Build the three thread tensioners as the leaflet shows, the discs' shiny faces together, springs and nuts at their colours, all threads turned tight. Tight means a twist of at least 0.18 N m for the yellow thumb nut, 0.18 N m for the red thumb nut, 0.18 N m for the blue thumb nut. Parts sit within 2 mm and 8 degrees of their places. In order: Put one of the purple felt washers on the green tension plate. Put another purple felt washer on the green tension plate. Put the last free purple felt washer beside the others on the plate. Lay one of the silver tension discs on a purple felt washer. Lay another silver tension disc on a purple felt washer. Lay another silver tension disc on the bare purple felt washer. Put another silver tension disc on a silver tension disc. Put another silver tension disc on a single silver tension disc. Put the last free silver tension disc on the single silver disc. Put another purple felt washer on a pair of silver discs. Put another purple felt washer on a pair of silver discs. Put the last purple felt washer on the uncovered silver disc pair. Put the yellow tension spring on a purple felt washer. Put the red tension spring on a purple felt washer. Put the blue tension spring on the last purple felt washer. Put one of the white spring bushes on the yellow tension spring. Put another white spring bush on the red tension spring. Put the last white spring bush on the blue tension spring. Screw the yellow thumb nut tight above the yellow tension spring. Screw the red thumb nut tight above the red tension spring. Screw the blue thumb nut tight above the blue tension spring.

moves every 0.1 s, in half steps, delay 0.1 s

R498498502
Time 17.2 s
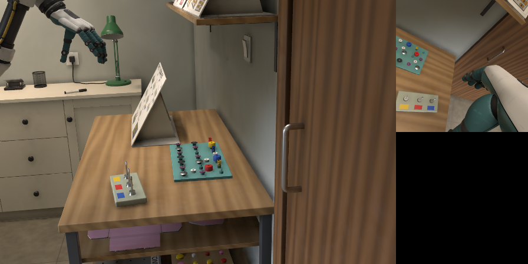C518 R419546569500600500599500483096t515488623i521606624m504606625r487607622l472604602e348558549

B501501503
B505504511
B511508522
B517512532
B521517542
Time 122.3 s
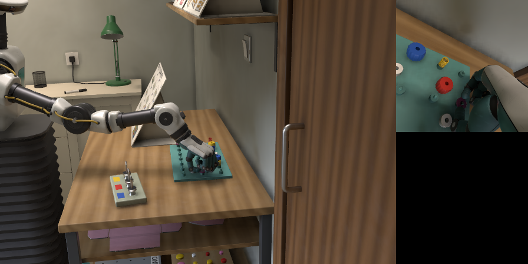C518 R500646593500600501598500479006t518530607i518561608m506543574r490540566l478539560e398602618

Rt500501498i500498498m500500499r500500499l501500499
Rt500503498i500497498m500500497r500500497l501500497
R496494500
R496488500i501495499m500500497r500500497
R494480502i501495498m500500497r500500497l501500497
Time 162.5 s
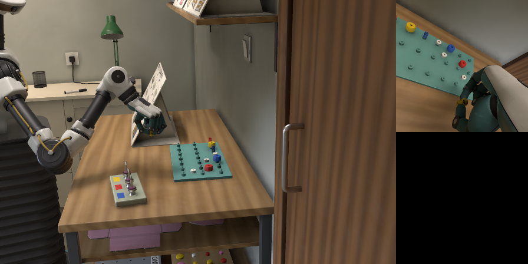C518 R457619611500600500598500480002t518534606i519557608m506545564r490542557l478541552e383625588

B504517431
B504515439
B503513451
B502510465
B501505482
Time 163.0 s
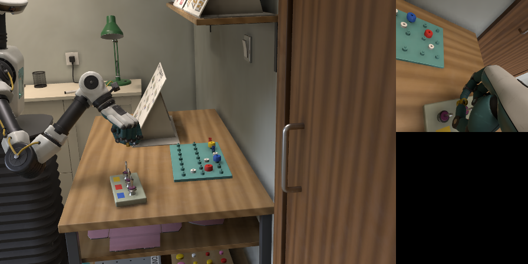C518 R441619588500600500591501459002t518534606i519557608m506545564r490542557l478541552e363625581

hold
hold
hold
hold
hold
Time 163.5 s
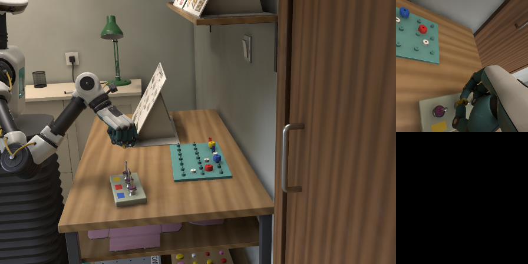C518 R439619586499600500590501457002t518534606i519557608m506545564r490542557l478541552e360625581

R499502503
R501522502
R499546503
R499552503
R498532504
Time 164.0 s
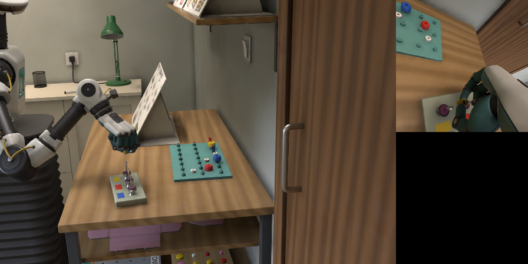C518 R439626586499600500590501457002t518534606i519557608m506545564r490542557l478541552e357627582

R498510504
R499498503499500498500
hold
R498496501
R498498501
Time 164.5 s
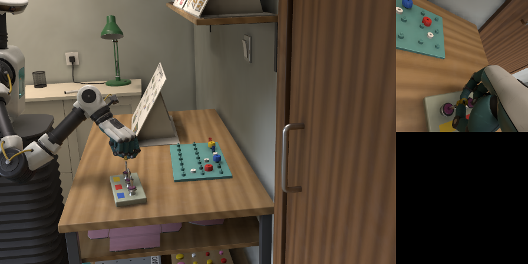C518 R440629586500600500590500457002t518534606i519557608m506545564r490542557l478541552e355629582

R498502501
R499508503t501502500r500501500
R498510504
R497508502
hold
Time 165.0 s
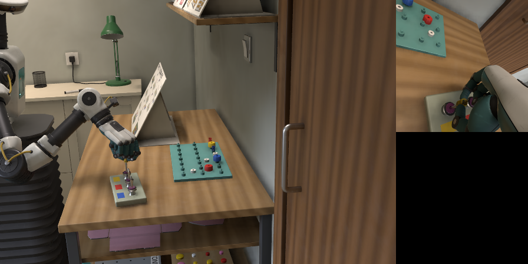C518 R439632586500600500590500457002t518534606i519557608m506545564r490542558l478541552e353630583

Rt500504499i500495498
R499496503
hold
R499502503
R499514503
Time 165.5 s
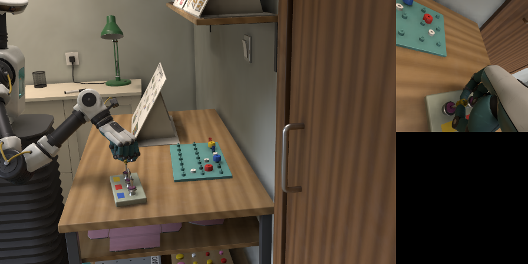C518 R439632586500600500590500457002t518534607i518556608m506545564r490542558l478541552e353630583

R498524501
R497526502
R498522504
R499514503
R498506501
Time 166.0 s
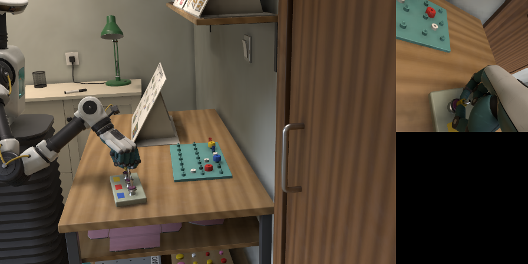C518 R439639586500600500590500457002t518534607i518557608m506545564r490542558l478541552e350632584

R498500501
hold
hold
hold
hold
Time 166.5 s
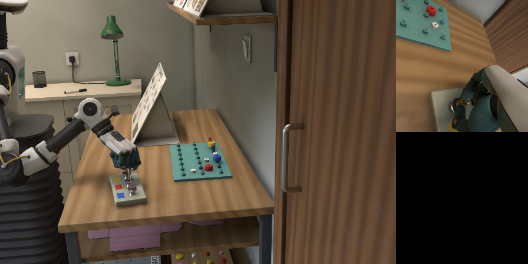C518 R439639586500600500590500457002t518534607i518556608m506545564r490542558l478541552e350633584

R498498501
hold
hold
hold
R497496502i501496498
Rt500502499i500498499
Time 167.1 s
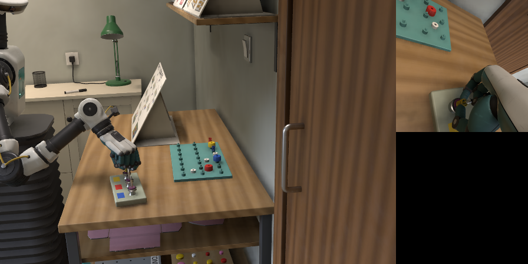C518 R439639586500600500590500457002t518534607i518556608m506545564r490542558l478541552e349633584

R498494501t500499500i500501500
Rt500497500i500503500
R498484501t500495500i499505500
R498472501t500493501i499508499m500499503r500500502l500500502
R499458503t500498500i499506500m500500506r500500503l500500503
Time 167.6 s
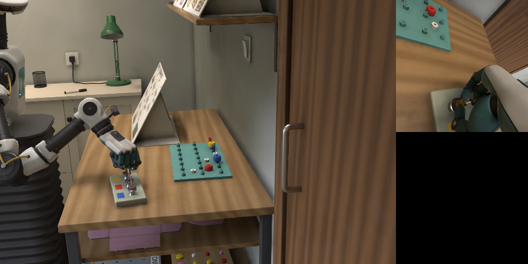C518 R439638586500600500590500457006t518531607i518559608m506545564r490542558l478541552e350632583

R500454504500498500500i500503500m500500506r500500504l500500503
R511456502500490500500t500502499m500500506r500498505l501498505
R527464497500482500500m500499505l501498503
R551478494500474500500r500498503l501499503
R572492495500470500500r500500502
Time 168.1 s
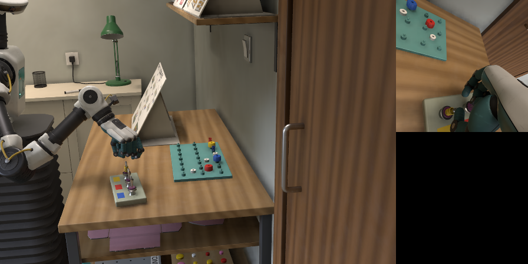C518 R442629586500600500593500463011t518529607i518565608m506544572r490541564l479539558e356628581

R586504493500470500500r500500502l500500501
R592510492499470498500
R591516490501472497500
R589520491501472497500
R586524490499472498500
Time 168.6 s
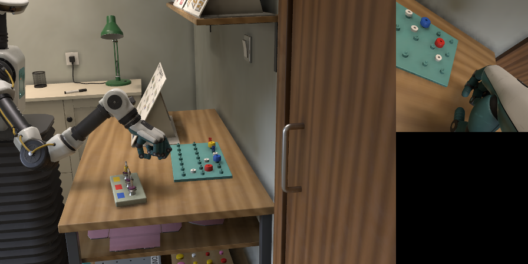C518 R464630583499600500599501490010t518529606i518565608m506543574r490540566l478539559e373623591

R582524491499472498500
R562520494498476497500
R538514497498484497500
R517508501499492498500
hold
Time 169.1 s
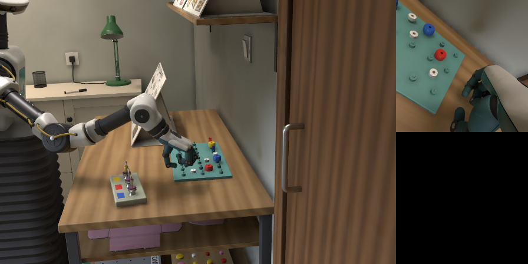C518 R483637581499600500599501512010t518529606i518565608m506543574r490540566l478539559e387612599

R498496501
R498496501499500498500
hold
hold
B500498506
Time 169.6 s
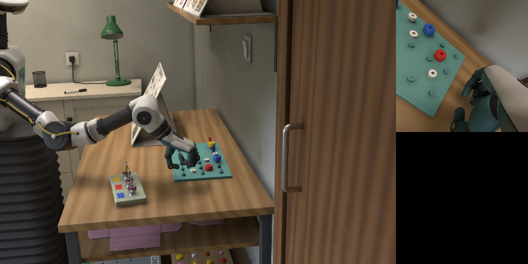C518 R484637581500600500599500514010t518529606i518565608m506543574r490540566l478539559e388611600

B499495518
B498491533
B497488546
B496485556
B496482565
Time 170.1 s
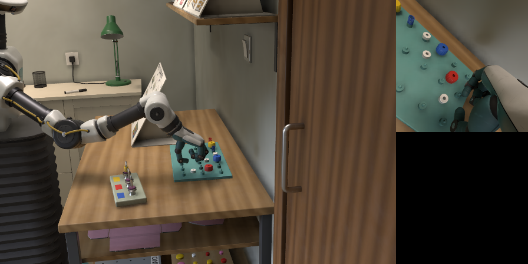C518 R493637596500600500597500524010t518529606i518565608m506543574r490540566l478539559e394611604

B496481572
B496480576
B496480577
B496480573
B496481568
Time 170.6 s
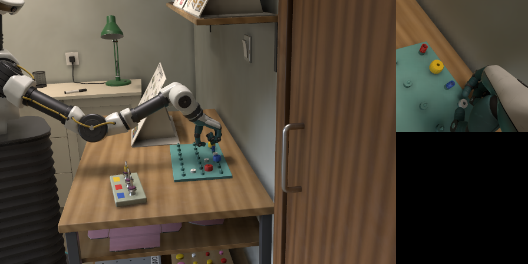C518 R507637638500600500587500549010t518529606i518565608m506543574r490540566l478539559e409611619

B497484559
B497488548
B498491535
B499494522
hold
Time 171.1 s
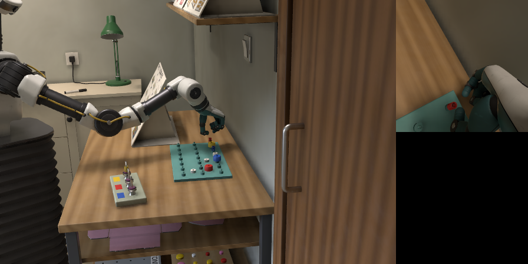C518 R510637668500600500577500564010t518529606i518565608m506543574r490540566l478539559e418611632

hold
hold
hold
hold
hold
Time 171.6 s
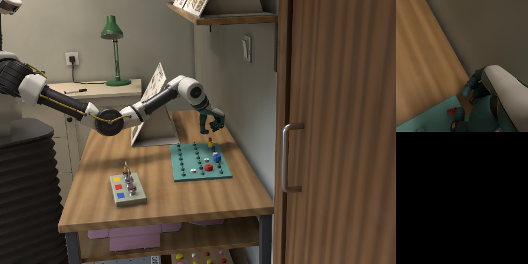C518 R510637669500600500576500565010t518529606i518565608m506543574r490540566l478539559e418611633

R496498496
R494500490500502500500
R494504486
hold
hold
